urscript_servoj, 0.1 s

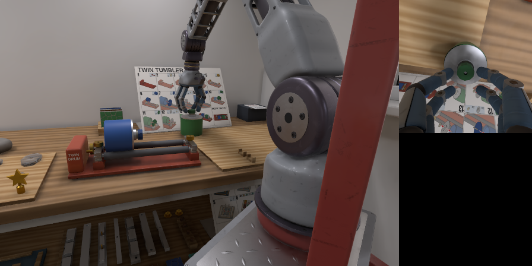R joints 29 34 91 1 52 -101, 832 -299 112, 6 -2 -100, 32 95 0, 39, tips 18 -28 147, 18 27 147, -18 27 146, -18 -27 147. Torso joints 382. Base. Camera 205 420 290, 60 -75 -28, -78 -63 3
servoj([0.5109, 0.5892, 1.5809, 0.0162, 0.9126, -1.7636])
rq_move(177)
set_thumb([0.018, -0.028, 0.147])
set_index([0.018, 0.027, 0.147])
set_middle([-0.018, 0.027, 0.146])
set_ring([-0.018, -0.027, 0.147])
set_torso([0.382])
set_base([0.000, 0.000, 0.0000])

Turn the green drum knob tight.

servoj([0.5109, 0.5852, 1.5888, 0.0497, 0.9115, -2.1760])
